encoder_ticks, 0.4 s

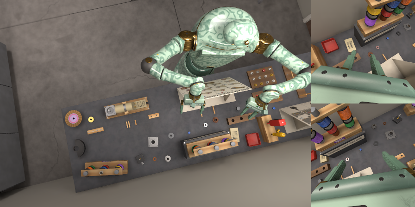R joints 126 51 -92 122 107 -100 -77, 531 -198 274, 63 1 -77, 1 -100 0, 110. L joints 121 49 -88 117 106 -84 -110, 543 144 264, 56 -27 -79, -44 -90 -1, 43. Torso joints 261. Base. Camera 627 -421 1405, -12 0 -99, -3 100 1
3487,2623,998,3438,3262,908,1173,110,3419,2601,1042,3375,3258,1089,800,43,261,0,0,2048

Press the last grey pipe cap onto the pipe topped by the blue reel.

3488,2623,997,3437,3263,907,1174,110,3371,2789,1072,3506,3341,1106,612,43,261,0,0,2048
